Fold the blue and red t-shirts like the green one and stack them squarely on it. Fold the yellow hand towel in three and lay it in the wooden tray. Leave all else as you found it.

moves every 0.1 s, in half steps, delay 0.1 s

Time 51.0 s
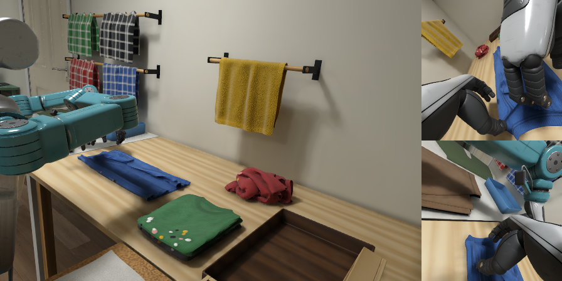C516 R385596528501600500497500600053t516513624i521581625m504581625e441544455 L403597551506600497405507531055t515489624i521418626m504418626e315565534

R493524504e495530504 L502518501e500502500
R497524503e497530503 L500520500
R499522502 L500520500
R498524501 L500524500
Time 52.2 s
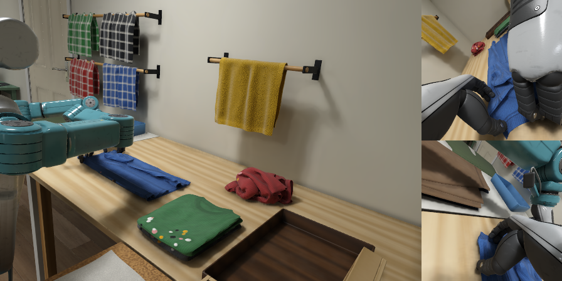C516 R383610529500600500495500600053t516513624i521581625m504580625e439558456 L403609551507600498405507532056t515489624i521418626m504418626e315570533

R500506500
Rt499502500i500498500m500498500 Lt500499500
R500508500t500507500i500496500 Lt501494500i500503500m500502500
Rt500514498i500491499m500496499 Lt501489499i500506499m500504499
Rt501518497i500488498m500494499 Lt501486499i499509499m500505499
Rt501517497i500489498m500494499 Lt501485498i499510499m500506499
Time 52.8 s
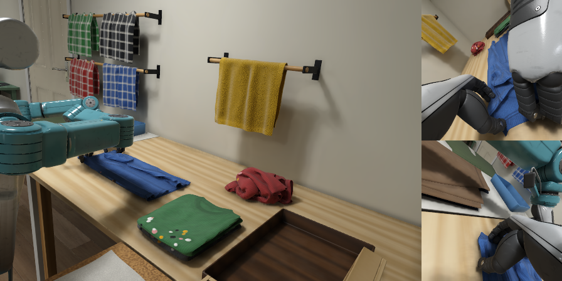C516 R383610530500600501495499600041t515521624i521576625m504577624e439558456 L403609551506600498405506532047t515483624i521422625m504420625e315570533

Rt501508499i500492499m500495500 Lt500490499m500506500
Rt500501500i500497500 Lt500495500m500505500
Rt499496501i500500501m500499501 Lt499499500m500504500
Rt499491502i500504501m500502501 Lt499501500m500503500
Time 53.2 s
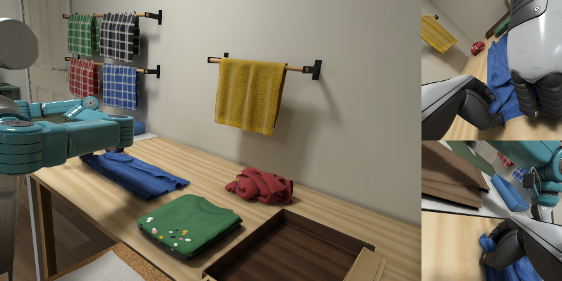C516 R383610530500600501495499600024t516531622i521569624m504572624e439558456 L403609551507600498406507532030t516473623i520430625m504426625e315570533

Rt499489502i500506501m500503501 Lt499501500
Ri501506501 Lt499502501i501500500
R500506500t500492501i501506501m500503501 Lt499502501
Rt500495501i501502501m500500501
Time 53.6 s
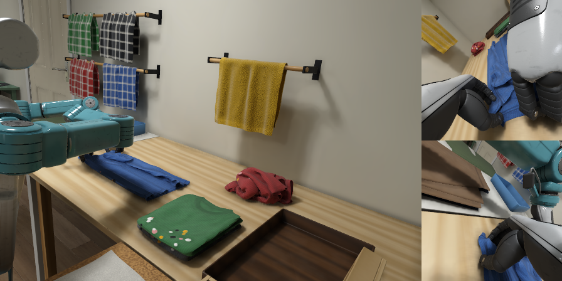C516 R383610530500600501495499600036t515523624i521573625m504574625e439558456 L404609551507600498406507532030t516474623i521430625m504428625e315570533

Lt499503500i500498500
Rt500503500 Lt499505501i500497501m500499501
Rt500508499i500497500m500499500 Lt499506501i500496501m500498501
Rt501511498i500495499m500498499 Lt499506501m500498500
Lt499506500i500497500
Rt500503500i500497500m500498500 Lt499506500
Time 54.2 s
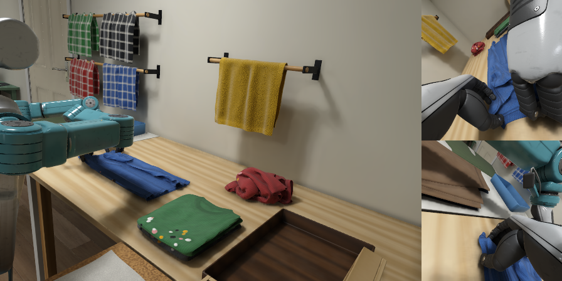C516 R383610530500600501495499600030t516528623i521572625m504573625e439558456 L404609551507600498406507532036t516477624i521427626m504426625e315570533

Rt499499501 Lt499506500
Rt499499500 Lt500501501i500501500m500502500
Ri500498500m500498500 Lt500495500i500504500
Rt500500501 Lt501488498i500508499m500504499
Rt500499501i500499500m500499500 Lt501482496i500511498m500506499
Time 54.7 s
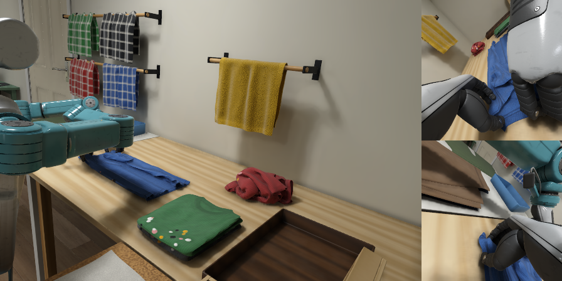C516 R383610530500600501495499600028t515529623i521570625m504571625e439558456 L403609551507600498406507532038t515480624i521427625m504426625e315570533

Rt500500501i500498500 Lt501484497i500510498m500506499
Rt500505499i500495499m500498500 Lm500505499
Rt500506499m500497500 Li499504499m500504499
Rt501511497i500491498m500495499 Lt499498500m500504500
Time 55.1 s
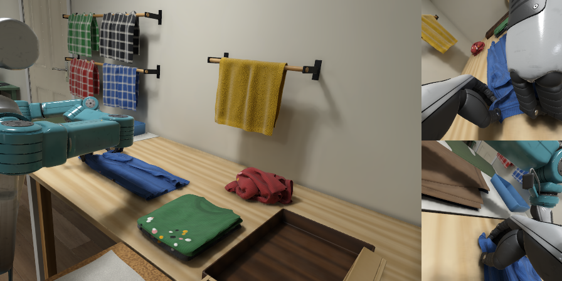C516 R383610530500600501495499600026t515529624i521570625m504570625e439558456 L403610551507600498406507532014t517464622i521437624m504432624e315570533

Rt501512496i500491498m500495499 Li500502500
Rt501511496i500491498m500495499 Lm500503500
Rt501508497i500493498m500496499 Lt499496499i500503500m500503499
Rm500497500 Lt500493498i500504499m500504499
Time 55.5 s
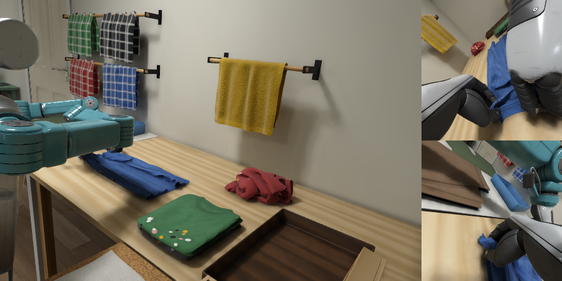C516 R383610530500600501495499600008t516541620i521561623m504565624e439558456 L403609551507600498406507532011t517463622i521439623m504434624e314570533

Rt500505499i500495499m501497500 Lt500492498i500505499m500504499
Lt500492497i500505498m500504499
Ri499495499m500497500 Lt500493498i500506499m500504500
Rt501506499i499494499m500497500 Lt500494498
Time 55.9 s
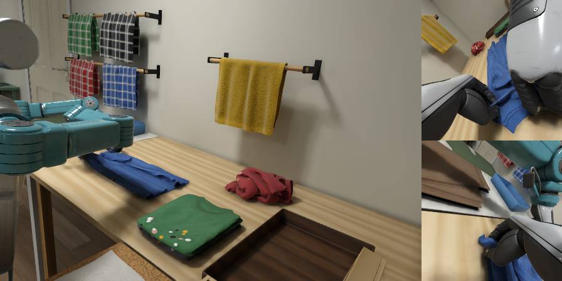C516 R383610530500600500495500600004t516542621i521559623m505562624e439558456 L403610551507600498406507532002t516458620i521442623m504438623e314570533

Rt501507498 L500502500m500503500
Ri500493498m500497499 Lt500494498i499507498m500504499
Rt501508497i500492498m500496499 Lt500493498
Li499508497
Lm500503499
Rt501509497m500496499 Lt501492497
Ri500492497 Li500509497
hold
Rt501510496
Lm500503499
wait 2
R499498498i499491497 L501494502
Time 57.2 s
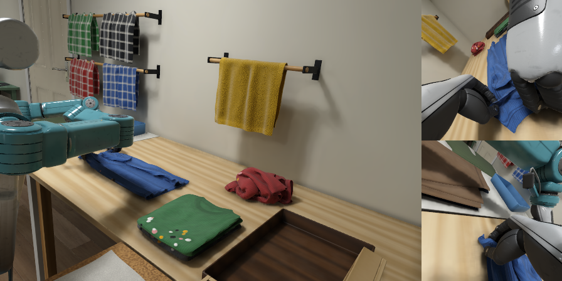C516 R383610530500600500495500600003t516542622i521559624m504560624e439558456 L403609551507600498406507532000t517457621i521442624m504443623e314570533

R501488498 L501486502498500499500
R501478498m500496498 L502478501
R501474498 L502474499499500498500
R501472498 L504472499
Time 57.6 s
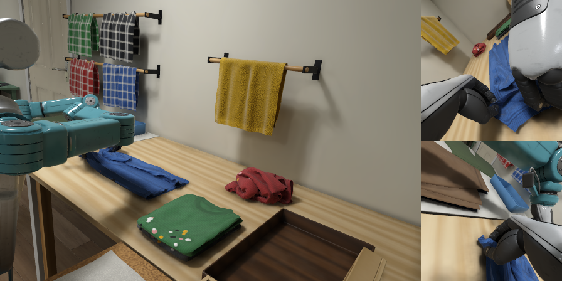C516 R383607529500600500495500600002t516542622i520559624m504560624e440557456 L404606552507600497406508532000t517456621i521442624m504443623e315570534

R503468497 L504472499
R503466497 L508468498499500498500
R506464494 L509464495
R510460491 L510460493
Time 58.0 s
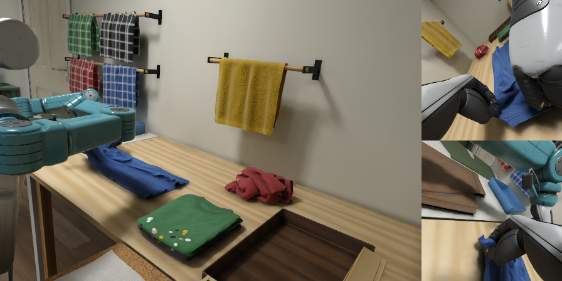C516 R383600528500600500495500600002t516542622i520559624m504560624e441553456 L405600551509600497406509532000t517456621i521442624m504444623e315567534

R511456488 L512456492499500498500i499510497
R515452487 L516454491
R516450485e517462488 L519452488e518472503
R520446483e521450485 L523448485t500491497m500502500e520468502
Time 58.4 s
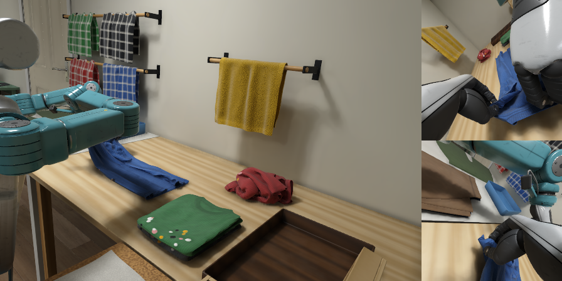C516 R386591526500600500495500600002t516542622i520559624m504560624e444548455 L408590549510599497406510532000t516457621i520443625m504444623e318564535

R519448482e519442482 L521448485i500510496
R514468490 L514468491499500498500
R503488497 Lt501490496i500511496m500503499
L500500500
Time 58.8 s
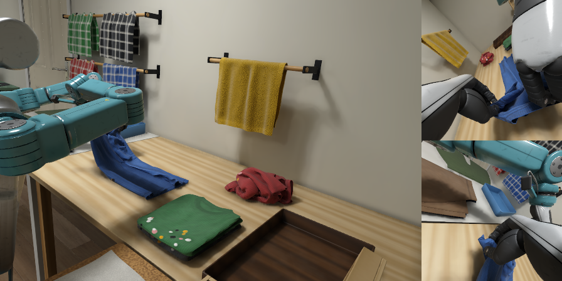C516 R389582523500600500495500600002t516542622i520559624m504560624e447538452 L412582547510599497406511532000t516457622i521443625m504444624e322558535

hold
L500500500
hold
hold
R514484490 L514484490
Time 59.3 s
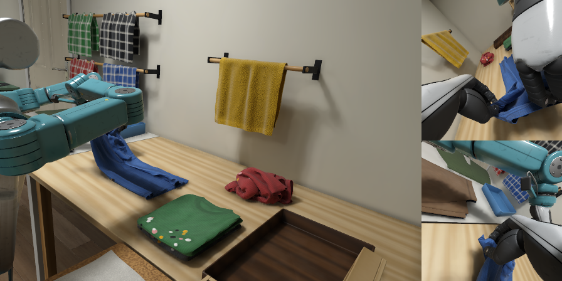C516 R389582523500600500495500600002t516542622i520559624m504560624e447538452 L412582547510599497406511532000t517457622i521443625m504445624e322558535

R527468477 L525468480
R535460471 L534460475499502498500
R533464471 L534464475
R533470471 L534470473499500498500
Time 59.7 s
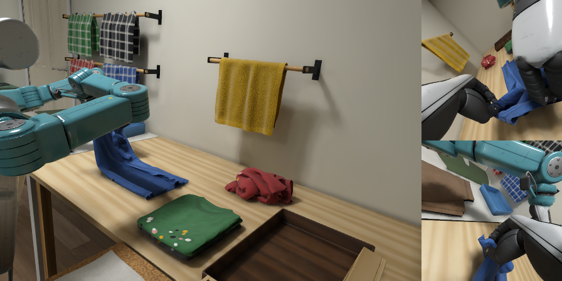C516 R395576519500600500495500600002t516542622i520559624m504560624e452535448 L417575543511599496406512532000t517457622i521443625m504445624e326556535

R537472470 L535472472
R538476467 L537478472499500496500
R538482467 L537482472499500496500
R538488467 L537488470499500496500
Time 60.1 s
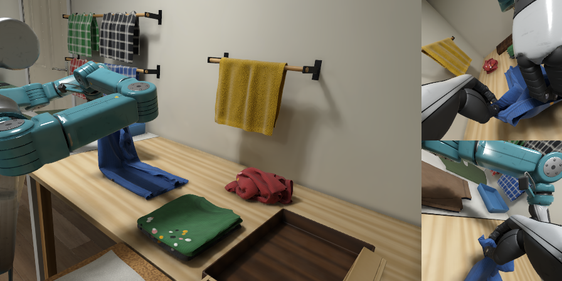C516 R402570512500600500495500600002t516542622i520559624m504560624e459532442 L425570537513599496406513532000t517457622i521443625m504445624e333553534

R540490467 L541490469499500496500
R544492466 L543492468498500494500
R545492463 L544492466498500494500e529490491
R545494461 L544494466498500494500
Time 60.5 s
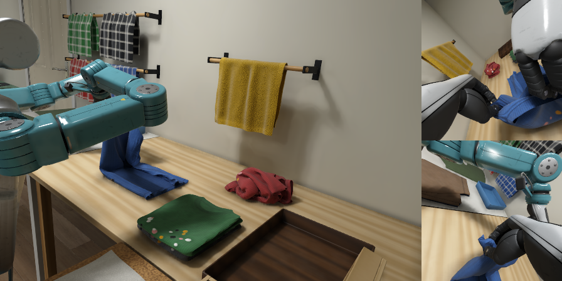C516 R411568505500600500495500600002t516542622i520559624m504560624e467532434 L433568530516599494407517532000t517457622i521443625m504445624e339552532

R545494463 L544494466498500494500
R545496463 L544498466
R545498463 L544498466499500496500
R545502463 L544502466498500494500
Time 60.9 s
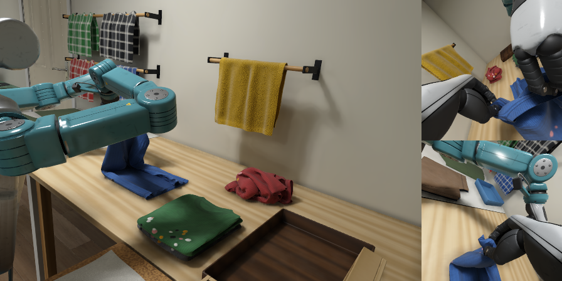C516 R421567497500600500495500600002t516542622i520559624m504560624e474534424 L443567523519598493407520532000t517457622i521443625m504445624e346551529

R543508464502500499500 L542508466498500494500
R543516464 L544516466499500496500
R545520463502500499500 L543520464499500496500
R547526463504500499500 L544526466499500496500
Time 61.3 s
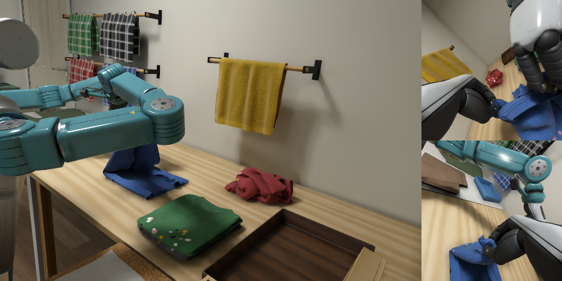C516 R430569489500600501495499600002t516542622i520559624m504560624e480537413 L453569515522597492408523532000t517457622i521443625m504445624e353552526

R545530463506500500500 L542530466498500494500
R543532464506500500500 L540534467e526512482
R539532465504500501500 L539534469499500496500
R534532469504500501500 L535530472
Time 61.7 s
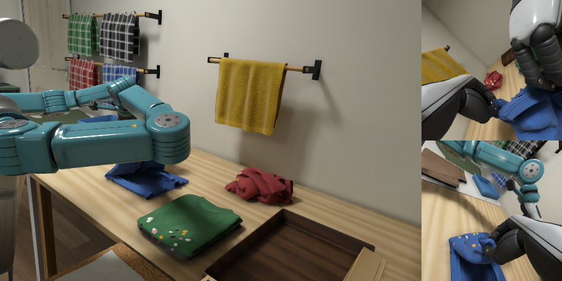C516 R440575481500600506495494600002t516542622i520559624m504560624e485543399 L462576508524597491409526532000t517457622i521443625m504445624e359555522

R534532473504500501500 L532532474499500496500
R530530476504500501500 L527530479
R527530477504500499500 L525528480
R527528477504500499500 L523528480499498498500
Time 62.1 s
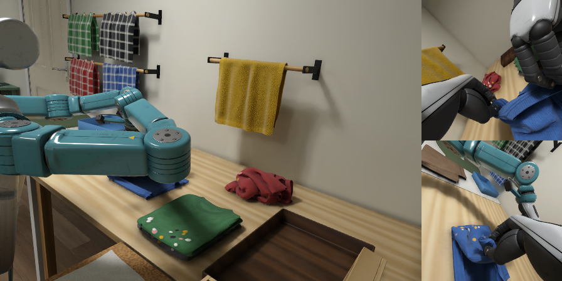C516 R447582475499600509495491599002t516542622i520559624m504560624e486548387 L468582503526596491409528531000t517457622i521443625m504445624e364558517

R525530478504500501500 L523530480
R523530480504500501500 L522530483499500496500e513506488
R523530480504500501500 L520530483e512498490
R522530483504500499500 L519530486e511496488
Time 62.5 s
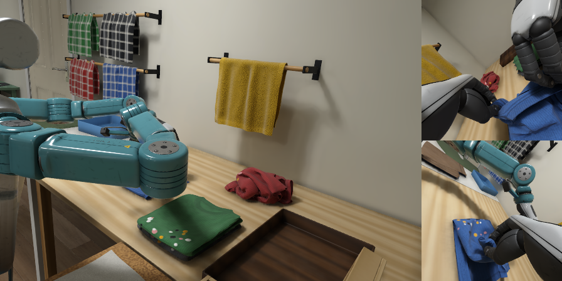C516 R452589471500599513495487599002t516542622i520559624m504560624e486552377 L473588499528595490410530531000t517457622i521443625m504445624e368560514

R520530483504500499500 L518530484e512498486
R518530484504500501500 L515530487499500498500e512498490
R516532485 L514530490e510500491
R513532488502500499500 L512532492e509502489
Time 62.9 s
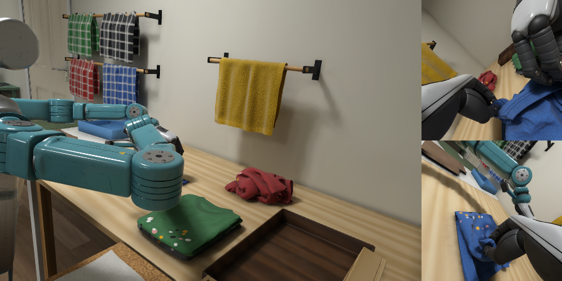C516 R456595468499599516495484599002t516542622i520559624m504560624e484554369 L477595496529595490410531531000t517457622i521443625m504445624e370560511

R512530490504500499500 L510530493e507502489
R506520494 L505518494e505502494
hold
L500502500
